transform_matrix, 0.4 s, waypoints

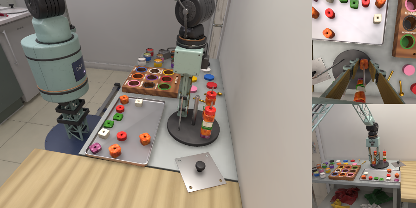R 767 -372 915, 0 0 -100, 8 100 0, 42. Camera 768 -981 1365, -14 79 -59, 98 18 1
matrix: -0.997 0.080 0.000 0.767 0.080 0.997 0.001 -0.372 0.000 0.001 -1.000 0.915; gripper: 0.042

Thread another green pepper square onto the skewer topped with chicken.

matrix: -0.989 0.147 -0.001 0.761 0.147 0.989 0.001 -0.373 0.001 0.001 -1.000 1.028
